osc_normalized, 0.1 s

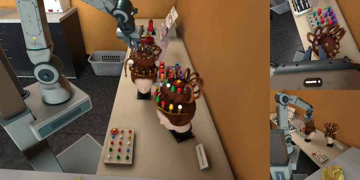R 422 -209 317, 46 20 -86, 39 -92 0, 23. Base. Camera -175 -779 674, 57 55 -61, 68 -74 -2

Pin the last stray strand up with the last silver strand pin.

[-0.063, 0.059, -0.043, -0.003, 0.005, -0.183, 0.58, 0.000, 0.000, 0.000]
